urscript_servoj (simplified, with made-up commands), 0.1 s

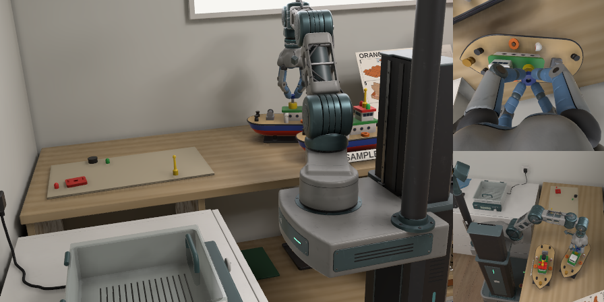R joints 113 -12 31 64 0 83 -37, -91 -610 169, -1 -5 -100, 44 -90 4, 22, tips 0 -20 157, 21 0 157, 0 21 157, -21 0 157. Torso joints 577. Base. Camera 548 1013 557, -22 -92 -32, -97 25 -4
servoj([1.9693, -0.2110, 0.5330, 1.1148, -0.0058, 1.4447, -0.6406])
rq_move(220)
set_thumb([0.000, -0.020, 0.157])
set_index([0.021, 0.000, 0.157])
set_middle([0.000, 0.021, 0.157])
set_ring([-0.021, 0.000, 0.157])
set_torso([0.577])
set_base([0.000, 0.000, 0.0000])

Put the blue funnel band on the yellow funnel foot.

servoj([1.9705, -0.2121, 0.5327, 1.1265, -0.0070, 1.4331, -0.6394])
rq_move(243)
set_thumb([0.000, -0.011, 0.152])
set_index([0.005, 0.000, 0.149])
set_middle([0.000, 0.005, 0.149])
set_ring([-0.006, 0.000, 0.149])
set_base([0.000, 0.000, -0.0002])
